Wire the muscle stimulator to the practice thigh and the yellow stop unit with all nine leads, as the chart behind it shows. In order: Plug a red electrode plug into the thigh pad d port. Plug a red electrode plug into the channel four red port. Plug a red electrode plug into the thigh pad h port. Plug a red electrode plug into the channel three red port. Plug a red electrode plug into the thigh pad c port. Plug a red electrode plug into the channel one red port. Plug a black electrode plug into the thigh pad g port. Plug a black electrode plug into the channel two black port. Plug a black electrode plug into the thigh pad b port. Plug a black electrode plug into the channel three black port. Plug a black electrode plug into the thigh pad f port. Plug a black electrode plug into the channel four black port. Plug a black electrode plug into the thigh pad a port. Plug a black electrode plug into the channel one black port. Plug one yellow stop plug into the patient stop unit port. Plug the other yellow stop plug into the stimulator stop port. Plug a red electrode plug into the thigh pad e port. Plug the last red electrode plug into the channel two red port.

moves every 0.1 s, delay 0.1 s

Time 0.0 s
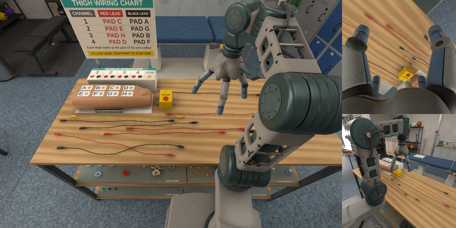C551 R547604362500600500401500516161t500407658i593500658m500593658r407500658e553548294 E509551

hold
R500497500
R500491500e500491500
R500485500e500484501
R501484500e500483501
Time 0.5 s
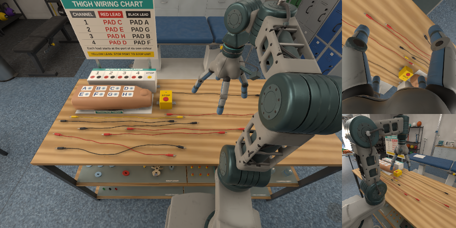C551 R547604362500600500401500516161t500407658i593500658m500593658r407500658e553549294 E509551

R500490500e500490500
hold
hold
hold
B497500502
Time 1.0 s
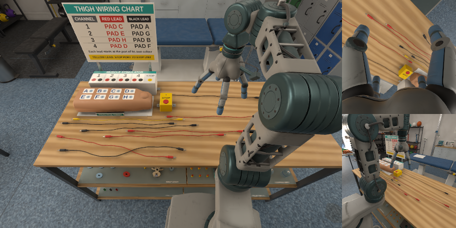C551 R547604362500600500401500516161t500407658i593500658m500593658r407500658e553548294 E509551

B489500509
B478500518
B467499527
B457499535
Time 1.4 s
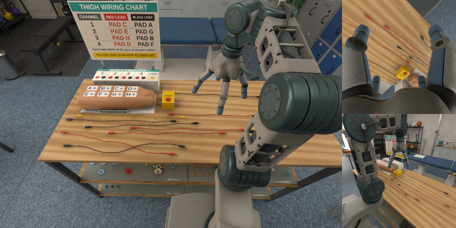C551 R547605361500600500401500516161t500407658i593500658m500593658r407500658e553548294 E509551

R499499499 B450498540
B444498545
B439497548
R500499499 B436497550
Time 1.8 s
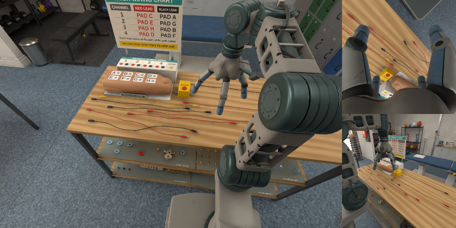C551 R547605362500600500401500516161t500407658i593500658m500593658r407500658e553548294 E509551

B436497550
B438497548
B441497546
B446498541
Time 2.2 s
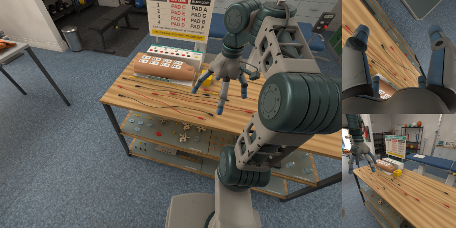C551 R547604362500600500401500516161t500407658i593500658m500593658r407500658e553548294 E509551

B454498535
B463499529
B473499520
R501501501 B483499512
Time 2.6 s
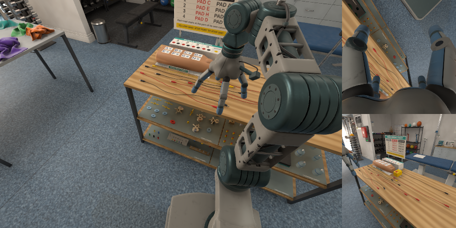C551 R547604362500600500401500516161t500407658i593500658m500593658r407500658e553548295 E509551

R502501501 B494500506
B505500508
B516500519
B526500535
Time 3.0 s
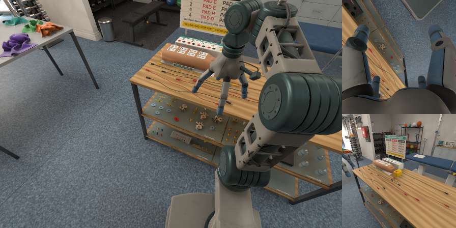C550 R547604362500600500401500516161t500407658i593500658m500593658r407500658e553548294 E509551

R498501501 B534501549
B541502559
B547503565
B552503570
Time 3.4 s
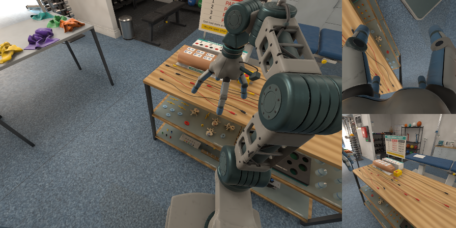C551 R547604362500600500401500516161t500407658i593500658m500593658r407500658e553548294 E509551

B555504573
R499500501 B555504574
B554504572
B551504567
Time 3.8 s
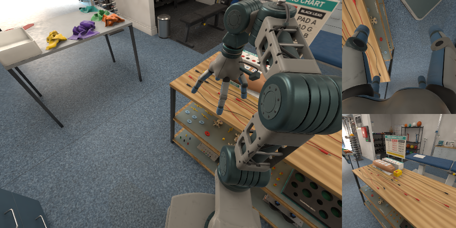C551 R547604362500600500401500516161t500407658i593500658m500593658r407500658e553548294 E509551

B546503560
B539502550
B532502540
R501499499 B523501530
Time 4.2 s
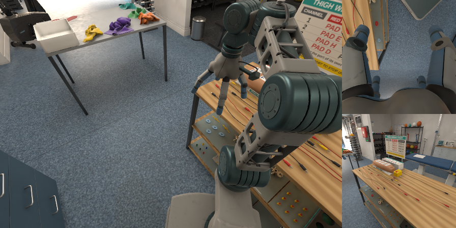C551 R547604362500600500401500516161t500407658i593500658m500593658r407500658e553548294 E509551

B513501516
R502499498 B505501503
B503501492
B505501481
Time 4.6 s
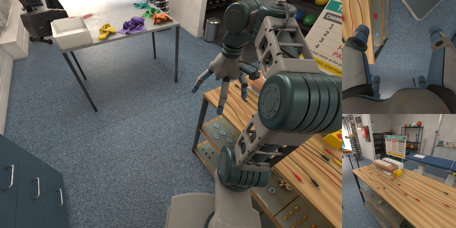C551 R547604362500600500401500516161t500407658i593500658m500593658r407500658e554548294 E509551

B509501471
R501501501 B513500461
B517500452
B520500444
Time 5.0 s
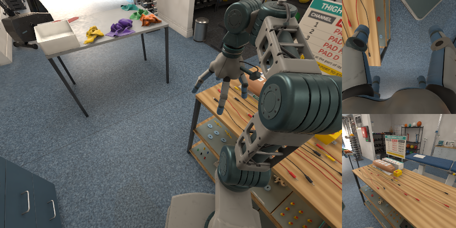C551 R547604362500600500401500516161t500407658i593500658m500593658r407500658e554548294 E509551

R501500500 B522499436
B524499428
R502500500 B525499423
B527498420
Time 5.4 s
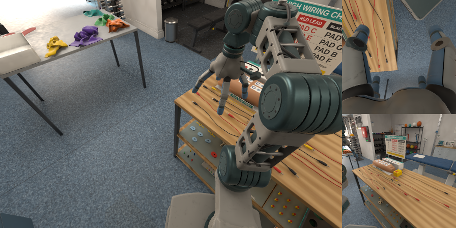C551 R547604362500600500401500516161t500407658i593500658m500593658r407500658e555548295 E509551

B528498417
B528498418
B528498419
B527498421
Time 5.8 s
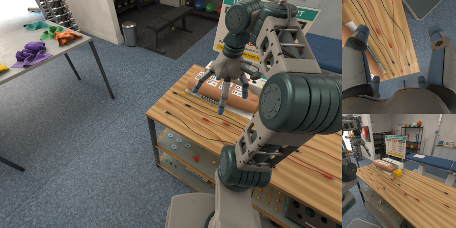C551 R548604362500600500401500516161t500407658i593500658m500593658r407500658e554548294 E509551

B525498425
B523498431
B522498439
B519498447
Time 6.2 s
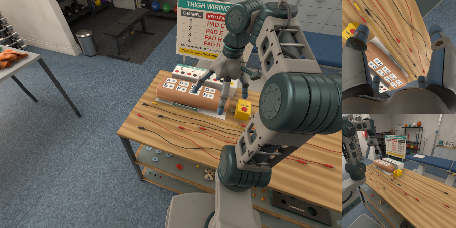C551 R548604362500600500401500516161t500407658i593500658m500593658r407500658e554548294 E509551

B516499456
R499499499 B513499466
B509499476
B505499486
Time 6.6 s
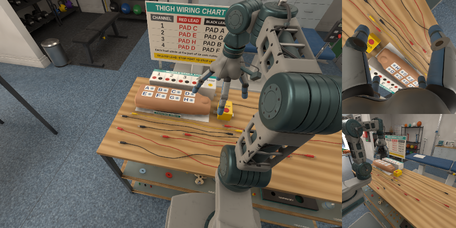C551 R547604362500600500401500516161t500407658i593500658m500593658r407500658e554548294 E509551

R499499499
hold
hold
hold
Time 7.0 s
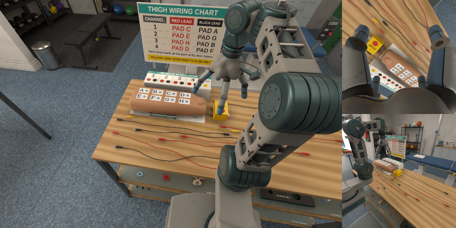C551 R547604362500600500401500516161t500407658i593500658m500593658r407500658e554548294 E509551

B500500500
E488502
E462507
E432513
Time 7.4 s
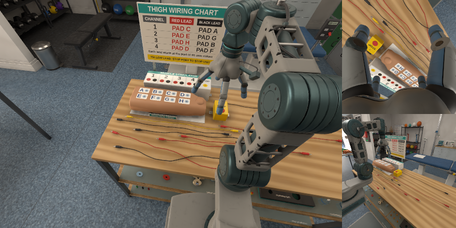C551 R543604363500600500401500513161t500407658i593500658m500593658r407500658e552548296 E507551

E412517
E412517
E433513
hold
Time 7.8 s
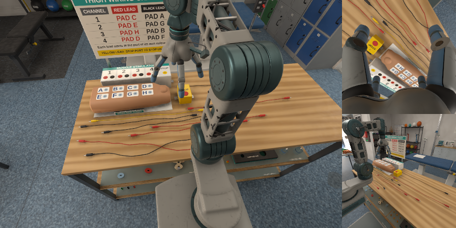C554 R501603371500600500402500482161t500407658i593500658m500593658r407500658e529547309 E489554

hold
hold
hold
hold
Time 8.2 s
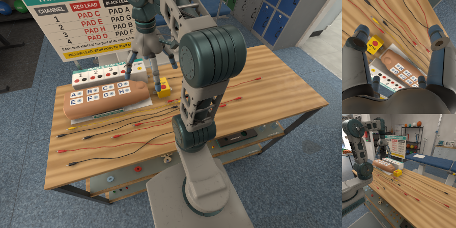C556 R482603370500600500405500469161t500407658i593500658m500593658r407500658e519546312 E482556

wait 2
R494500501503501503500t500512500i488500500m500488500r512500500e484501476
R494500498506502505500e474502454
R495499493509503504500t500511499i489500499m500489499r511500499e483503456
R495495499510504505500t500510499i490500499m500490499r510500499e495503470
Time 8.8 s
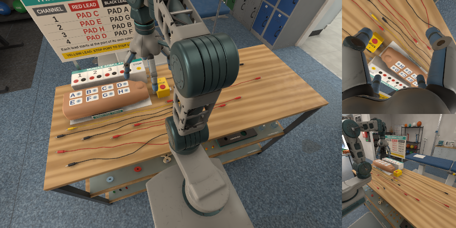C556 R480604369495600505404497471146t500418658i583500658m500583658r417500658e513547300 E482556

R487497513511505508500t500511500i489500500m500489500r511500500
R475502521512506510500t500513500i488500500m500488500r512500500
R469506519510507513500t500513500i488500500m500488500r512500500
R471509513506507515500t500512500i488500500m500488500r512500500
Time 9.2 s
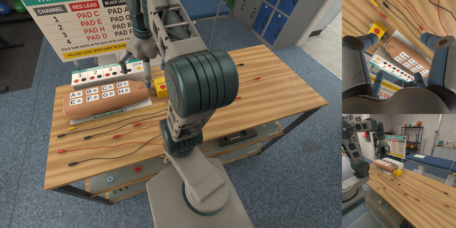C556 R474603374486597519403491477123t500430657i572500658m500572658r428500658e512548296 E482556

R474513506501508516500t500512500i488500500m500488500r512500500
R475516499497508516500t500512500i488500500m500488500r512500500
R479517493494507515500t500512500i488500500m500488500r512500500
R483518489490507514500t500512500i488500500m500488500r512500500
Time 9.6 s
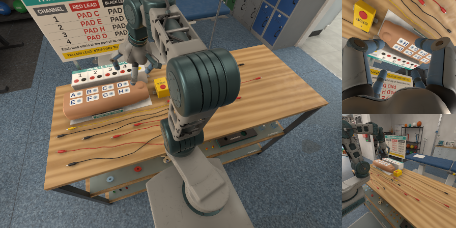C556 R462608378468591525405470488094t500445657i558500658m500558658r442500658e513547297 E482556

R486519485488506513500t500512500i488500500m500488500r512500500
R488519483486505512500t500512500i488500500m500488500r512500500
R490518481485505511500t500512500i488500500m500488500r512500500
R491519480484504510500t500512500i487500500m500487500r513500500
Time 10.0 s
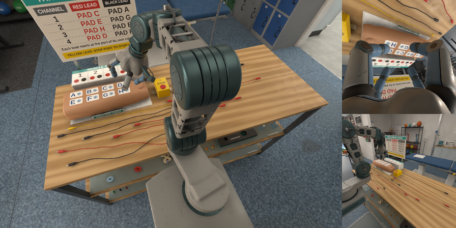C556 R455616372454587515412453503064t500461657i544500658m500544658r456500658e514547301 E482556

R491520479484504510500t500505500i487500500m500487500r513500500
R490521479484504509500t500505500i494500500m500494500r506500500
R490523479484504509500t500502500i495500500m500495500r506500500
R490526479484503509500t500505499i494500498m500494498r506500498
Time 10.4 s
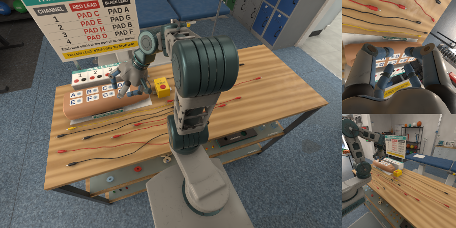C556 R450624363442582499420444520040t500471658i530500658m500530658r470500658e514547307 E482556

R491528477483503508500t500501500i497500500m500497500r502500500
R491532476483503508500i499500500m500499500
R491538476484503507500
R492540479486503506500t500499500
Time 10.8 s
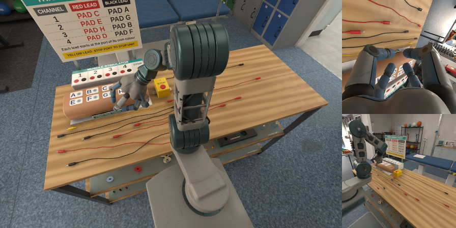C556 R445639351431570481430442541034t500474657i527500657m500527657r473500657e512548324 E482556

R494538486491503505500e497514550
R495535492494502504500e500517548
R497533495496501502500e496521544
R497532496497501502500e492523538
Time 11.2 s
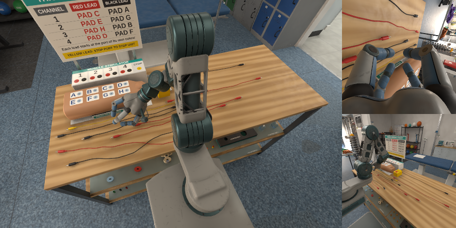C556 R442653346426562475435443550035t500473657i527500657m500527657r473500658e511553340 E482556

R497526497498501501500e491520530
R499514499e495511515
Re499503503
hold
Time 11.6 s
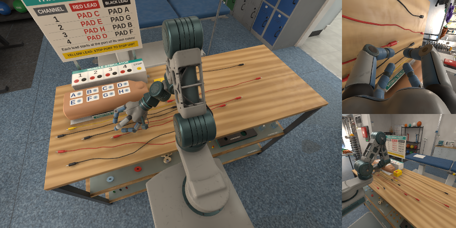C556 R441663344425560474437444553035t500473657i527500657m500527657r473500658e508561352 E482556

hold
R494501491500501500500
R488503482
R487506479
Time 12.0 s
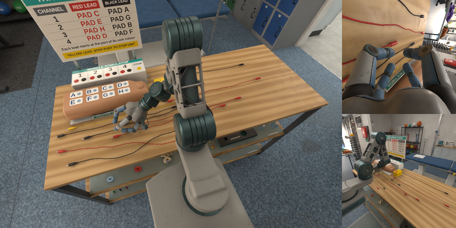C556 R440663343424560474437444553035t500473657i527500657m500527657r473500658e507561352 E482556

R490508484500501500500
R494510490
R497511495e495510505
R499509498
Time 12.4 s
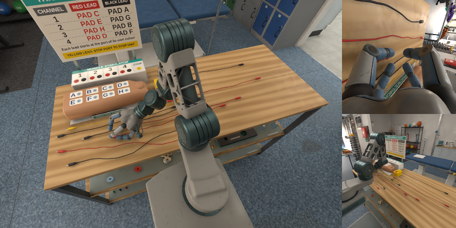C556 R436667336424560475438444554035t500473657i527500657m500527657r473500658e502563353 E482556

R502506500
R500505500
R500506500
R500508500t500503500i495500500m500495500r504500500
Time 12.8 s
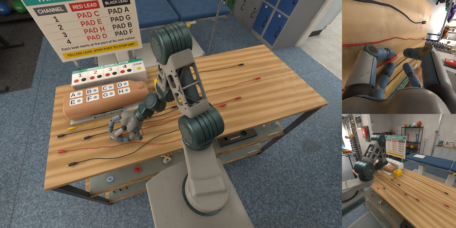C556 R435670336424560475438443554034t500474657i527500657m500527657r475500657e501566355 E482556

R500510501t500503501r503500501e500510503
R499509501i495500500m500495500r502500501
R500507500t500494502i495500500m500495500r500500502
Rt500497501i497500499m500497499r498500501
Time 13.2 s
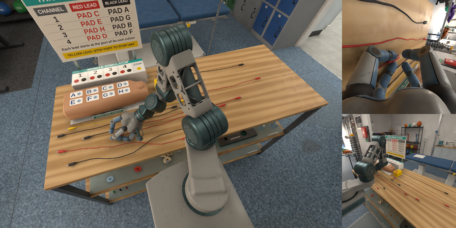C556 R435671336424560475438443554022t500481655i522500657m500522657r482500656e501568355 E482556

Rt500499500i495500497m500495497r501500499
Rt500499501
hold
hold
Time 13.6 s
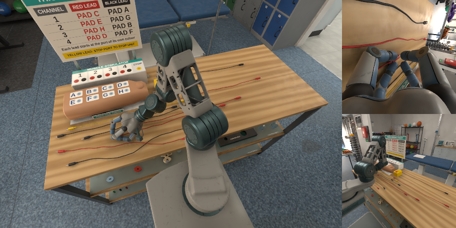C556 R435671336424560475438443554016t500482654i517500655m500517655r483500655e501568355 E482556

R499502501
R499498501r501500500
R499494501
R500489500i499500500m500499500
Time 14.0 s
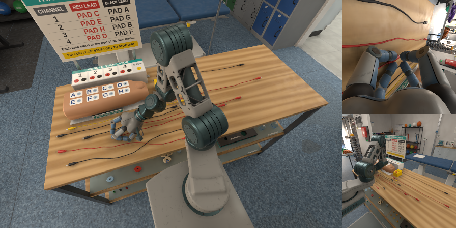C556 R436671336424560475437444554017t500481655i517500655m500517655r482500655e501567354 E482556

R500484500i501500501m500501501r501500500e511488486
R500483500e513487484
R501488500e509492490
Re504498497
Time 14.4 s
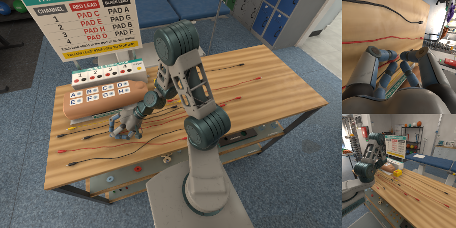C556 R435665336424560475438444554018t500480656i517500655m500517655r482500656e505562349 E482556

hold
hold
hold
R497483505503499501500e512488485
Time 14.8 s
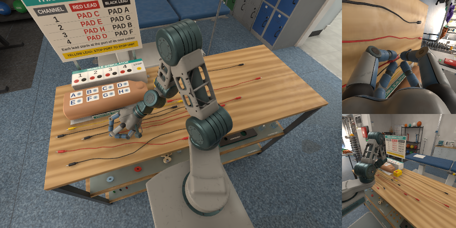C556 R436664336424560475438444554018t500480656i517500655m500517655r482500656e506561348 E482556

R493465509507499501500e524479468
R486454510509498501500e528476461
R477454509510498499500e520480463
R466460504511497497500e505484467
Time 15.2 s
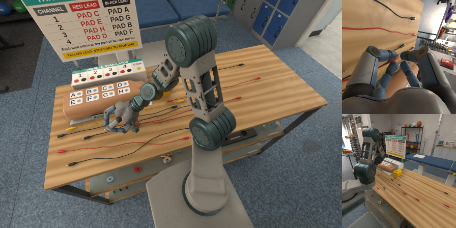C556 R432652339424561479437439548018t500480656i517500655m500517655r482500656e514554337 E482556

R459467494511496496500e491489472
R458474479510495495500
R462480466509495494500
R467484457508496494500
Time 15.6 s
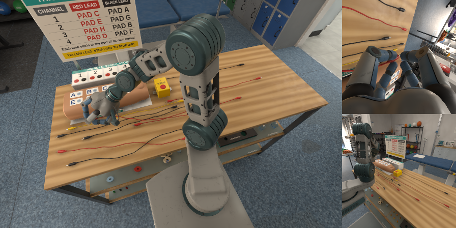C556 R417637337429568484431436534018t500480656i517500655m500517655r482500656e513549324 E482556

R471488453508496494500
R475491450507495494500
R480493448507495493500
R485494447507495493500
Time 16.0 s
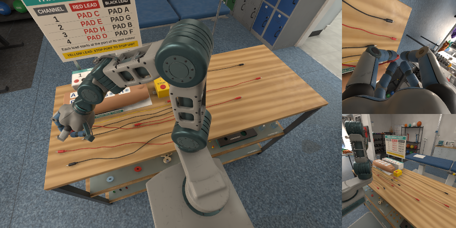C556 R404632317436576488423440522018t500480656i517500655m500517655r482500656e507547315 E482556

R489495445507494493500
R495495444507493492500
R501495446508493491500
R503494456510491491500t500501502i499500502m500499502r500500502
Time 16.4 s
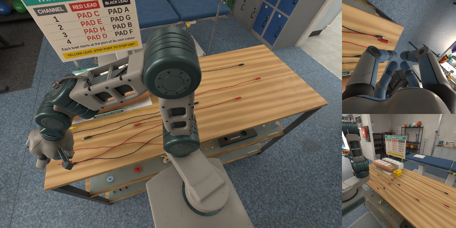C556 R400629291448585491415448507018t500480656i517500655m500517655r482500655e499547305 E482556

R502494470512490490500r501500502
R499494489513489491500t500502501i498500501m500498501
R497495503512489492500t500505500i497500501m500497501r504500501
R498497507508493496500t500503499i497500499m500497499r503500499
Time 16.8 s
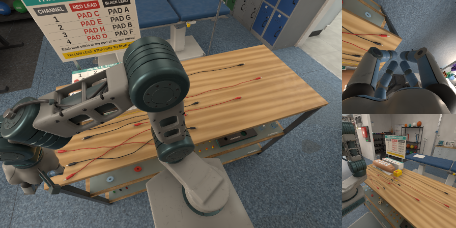C556 R401627281459591499409459488016t500481658i517500657m500517657r483500657e494547300 E482556

R500499503503498499500t500502500i498500500m500498500r502500500
Rt500502499i496500498m500496498r504500498
Rt500501500i499500500m500499500r501500500
Rt500502499i497500499m500497499r503500499
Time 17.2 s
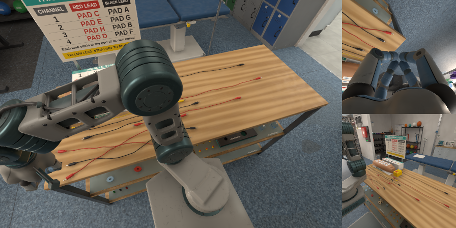C556 R400626282463593503409464480009t500485657i513500657m500513657r486500657e491547299 E482556

Rt500503498i495500497m500495497r505500497
Rt500500501i501500501m500501501r499500501
Rt500501500i498500499m500498499r502500499
Ri497500499m500497499r503500499
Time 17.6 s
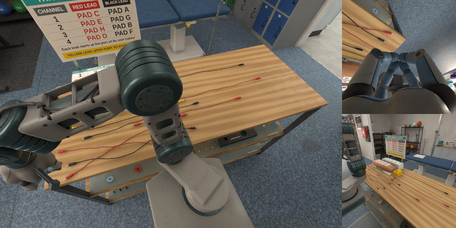C556 R400626282463593503409464480006t500487656i512500656m500512656r488500656e491547299 E482556

Rt500500501i501500501m500501501r499500501
R503500503500500499500t500492501i510500501m500509501r490500501
R515501512501502495500t500486501i515500501m500515501r485500501
R528502523502505492500t500488500
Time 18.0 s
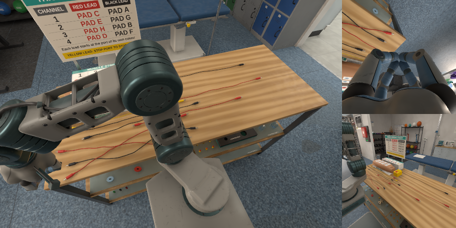C556 R401626283463593503409464480011t500485658i514500657m500514657r486500657e492547299 E482556

R536503530503506490500
R538503532504507488500
R539503533505507487500
R539504534505507487500
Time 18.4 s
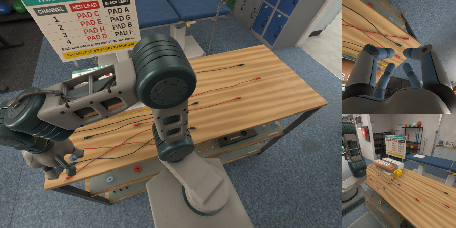C556 R415628294477597509403478487035t500473658i527500658m500527658r473500658e498547302 E482556

R537504536505508487500
R536504537506508487500
R535504537506508487500
R536505537506508488500
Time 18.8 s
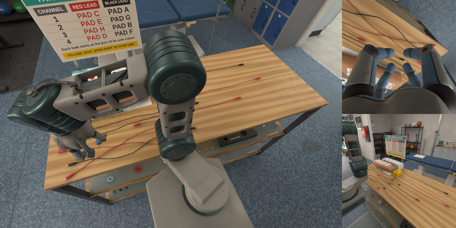C556 R432629310496598517400497497035t500473658i527500658m500527658r473500658e502546305 E482556

R536506538507508488500
R536506537507507488500
R537506536507507488500
R538507536508507488500
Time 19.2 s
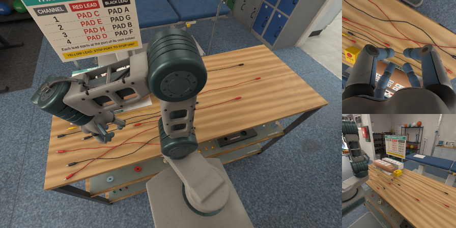C556 R448631326515596525401514508035t500473658i527500658m500527658r473500658e503546306 E482556

R538508536508507488500
R538508535508507489500
R539509534508507489500
R539510533508507489500
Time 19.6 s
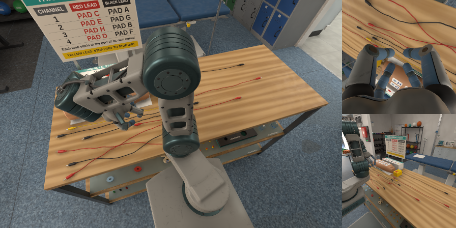C556 R464634341533589532406528520035t500473658i527500658m500527658r473500658e501547308 E482556

R539511533508506489500
R540512532508506489500
R541514530507506489500
R541516529507506490500
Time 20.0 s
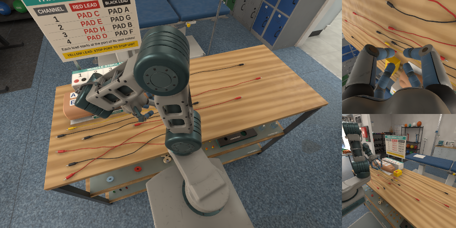C556 R482639355550578537414540532035t500473658i527500658m500527658r473500658e497548311 E482556

R541520526507506490500
R539525522505505490500
R534532516503505491500
R527538510501505492500
